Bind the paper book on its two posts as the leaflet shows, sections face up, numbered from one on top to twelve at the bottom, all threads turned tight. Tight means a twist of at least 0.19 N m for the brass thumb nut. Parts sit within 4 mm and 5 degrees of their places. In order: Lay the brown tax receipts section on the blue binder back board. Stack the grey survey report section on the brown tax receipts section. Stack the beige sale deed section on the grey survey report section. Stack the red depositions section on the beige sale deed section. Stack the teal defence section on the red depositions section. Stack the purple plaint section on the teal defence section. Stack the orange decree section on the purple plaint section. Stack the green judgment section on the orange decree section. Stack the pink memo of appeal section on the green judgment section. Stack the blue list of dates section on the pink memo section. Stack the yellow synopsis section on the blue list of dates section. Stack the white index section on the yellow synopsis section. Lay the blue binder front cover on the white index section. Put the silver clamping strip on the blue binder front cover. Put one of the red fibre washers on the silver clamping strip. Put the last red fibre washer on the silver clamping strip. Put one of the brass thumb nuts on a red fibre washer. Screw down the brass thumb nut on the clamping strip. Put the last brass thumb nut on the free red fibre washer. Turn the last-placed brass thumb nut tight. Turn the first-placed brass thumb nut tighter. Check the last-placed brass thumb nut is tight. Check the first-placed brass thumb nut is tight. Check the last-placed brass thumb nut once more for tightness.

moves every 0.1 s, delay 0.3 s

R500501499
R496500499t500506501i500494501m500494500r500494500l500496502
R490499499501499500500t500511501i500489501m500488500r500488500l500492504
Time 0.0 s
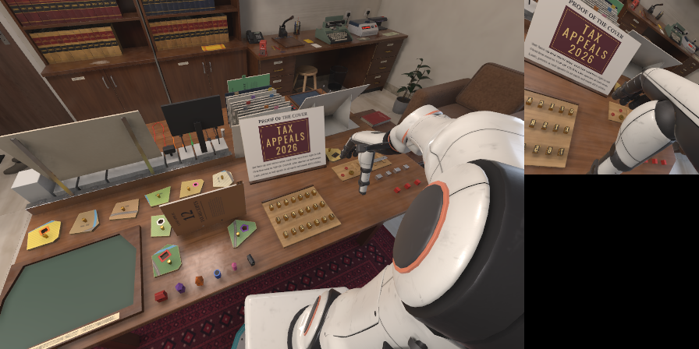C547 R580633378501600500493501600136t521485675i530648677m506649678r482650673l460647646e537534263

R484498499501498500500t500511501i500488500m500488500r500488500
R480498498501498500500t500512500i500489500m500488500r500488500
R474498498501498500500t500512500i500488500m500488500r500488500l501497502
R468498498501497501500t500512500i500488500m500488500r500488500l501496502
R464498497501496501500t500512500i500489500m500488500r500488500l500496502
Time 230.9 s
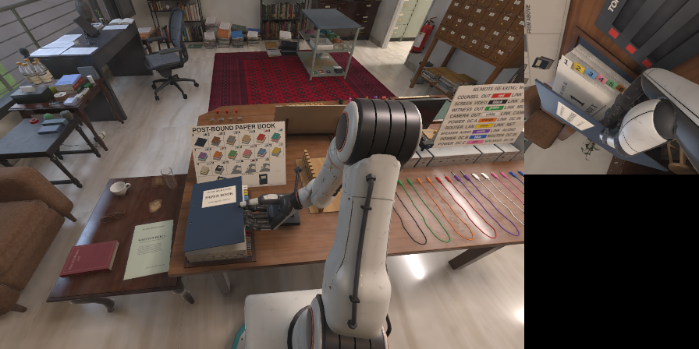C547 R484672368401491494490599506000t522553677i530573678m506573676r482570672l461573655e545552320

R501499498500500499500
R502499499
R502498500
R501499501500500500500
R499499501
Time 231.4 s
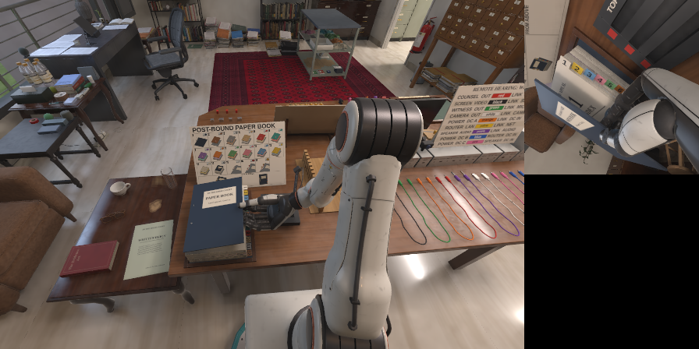C547 R483673368400494494493600506000t521553677i530573678m506573676r482570672l461573655e544551319

R499498500500500500500
R500498498
R500499498
R500499499500500500500
hold
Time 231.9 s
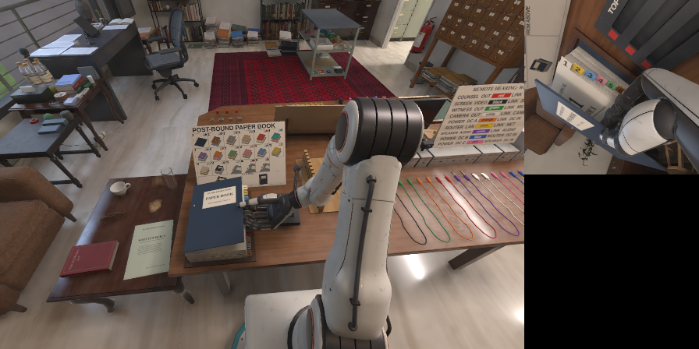C547 R483673368400495494495600506000t521553677i530573678m506573676r482570672l461573655e544550319

hold
R499499499501500493500t501523491i499486494m500498499
R498498498502500486500t500508498i499495499m500499500r500499500
R497497498502500484500t500499500i500501500m500501500r500501500
R497498498501500484500l500501500
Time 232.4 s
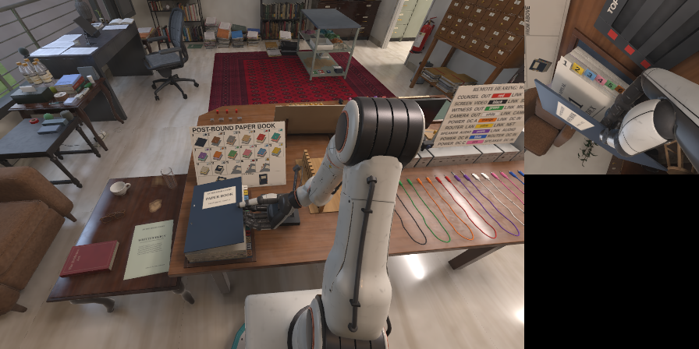C547 R483672368400496494495600506000t521553677i530573678m506573676r482570672l461573655e544550318

R495499498501500484500m500501500r500501500l500502500
R495498498501500483500l500501500
R496498499501499483500t500497500i500503500m500503500r500503500l500504500
R496499499502499483500t500498500i500505500m500504500r500505500l500504500
R496500499502500483500t500493499i500517501m500510500r499519502l500512500
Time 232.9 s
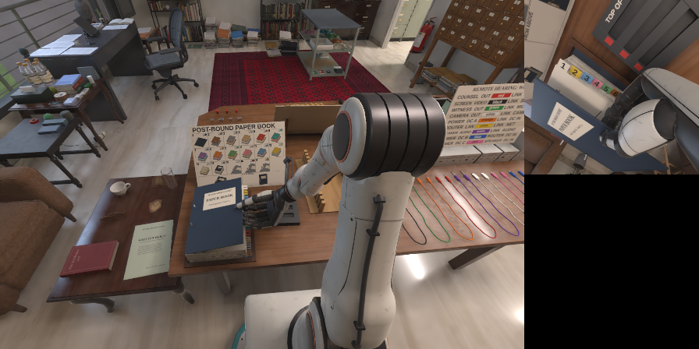C547 R482674368403524495524597509002t521551677i530575678m506574677r482572673l461574655e538541304

R496499498501500483500t500499500i499507500m500504501r501507498l500508500
R495499499501500483500t500496500i499506500m499508501r501510499l500509500
R495499500502500484500t500499500i500500499m499506500r501503499l500506500
R495499499502500484500m499507500l500505500
R498498499501500484500m500502500
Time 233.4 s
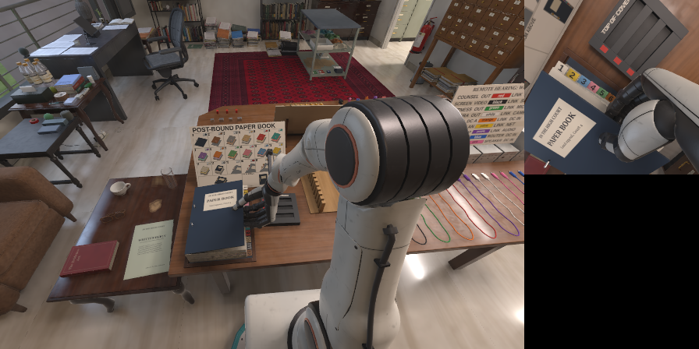C547 R481675367416553495553584511018t521546676i530588679m506583677r482586673l461585655e532537293

R509497501501500490500
R520498502m500498500
R526498502
R526497502
R521493501
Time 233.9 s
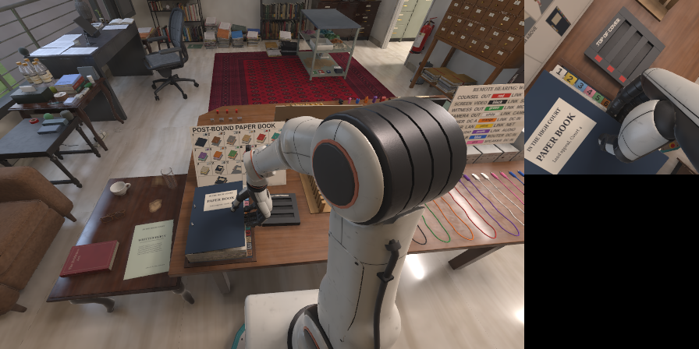C547 R482675368433574498573567513022t521545676i530588678m506589678r483589672l461591655e529536289

R516488501
R512481501
R510476501500499499500
R509479502500496497500
R509484503500491494500t500499500i500501500m500501500l500501500
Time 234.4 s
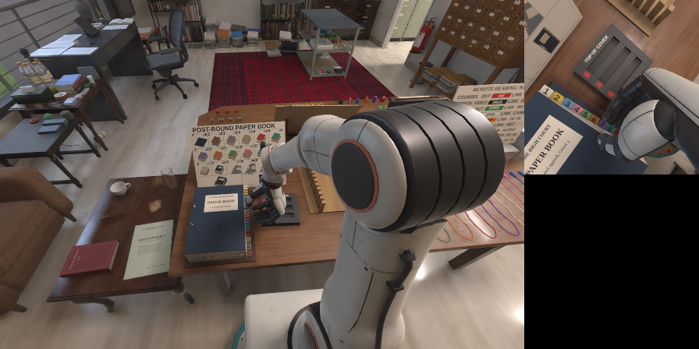C547 R493672369433574497573567513021t521545676i530588678m505588678r483589672l461591655e533535286

R513484505501486490500
R519481508503483487500
R522483508504481486500
R523485508504481486500r500501500
R524487508505481487500
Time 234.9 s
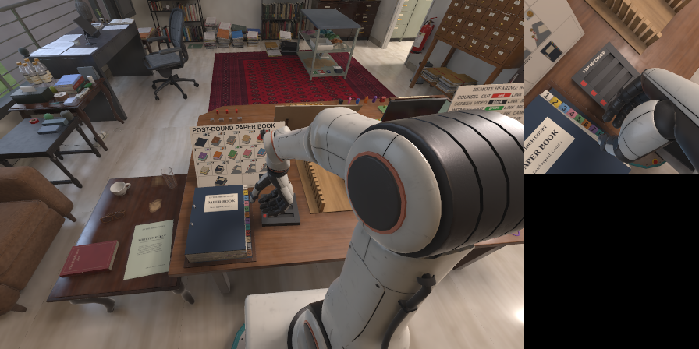C547 R500662370440580490577560523023t521544676i530589678m505589678r483589672l461592655e534533280

R525489508506481487500
R526491507508481487500
R526491507509482488500
R526491506510482489500
R526490506510481489500
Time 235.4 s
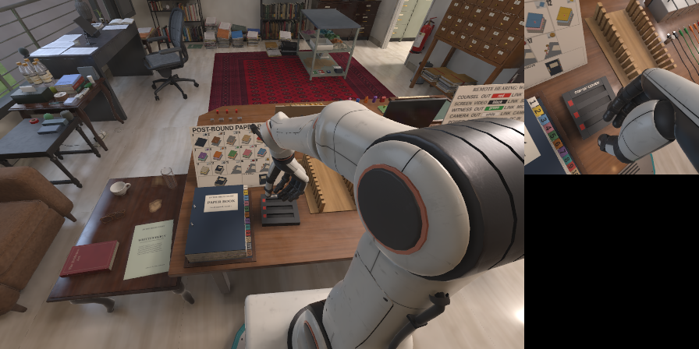C547 R514655374468593481575537555023t521544676i530589678m505589678r483590672l461592655e535533276

R527490505511481490500
R526490505511482491500
R518492503509487494500
R510495502506493496500
R505498500503497498500
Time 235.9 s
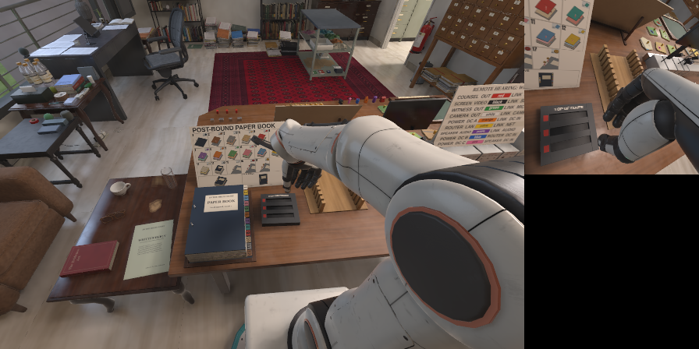C547 R530650378493599491555511583023t521544676i530589678m505589678r483590672l461592655e538532265

hold
hold
R500499500
B500500499
B501498496
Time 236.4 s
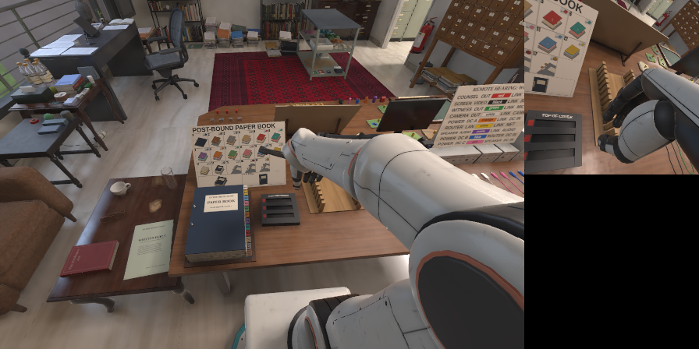C547 R536648380500600500543500590023t521544676i530589678m505589678r483590672l461592655e539532259

B503496491
B505492484
B506489477
B507486470
B509483464
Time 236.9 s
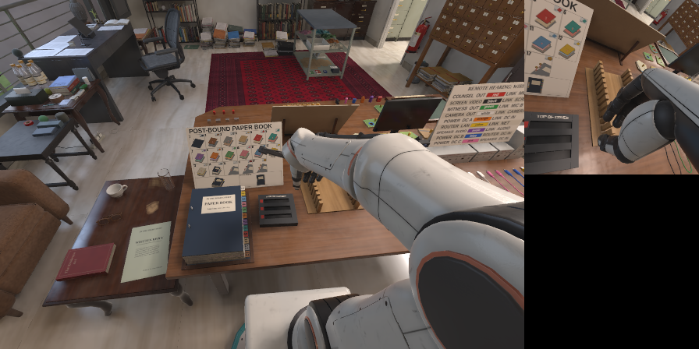C547 R536648380500600500543500590023t521544676i530589678m505589678r483590672l461592655e539532259

B511480458
B512477452
B513474446
B514472441
B515469436
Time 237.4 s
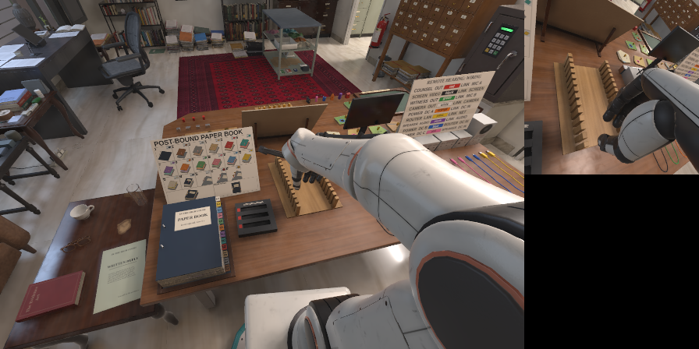C547 R536648380500600500543500590023t521544676i530589678m505589678r483590672l461592655e538532258

B516467432
B517466429
B518464425
B518462422
B518461420
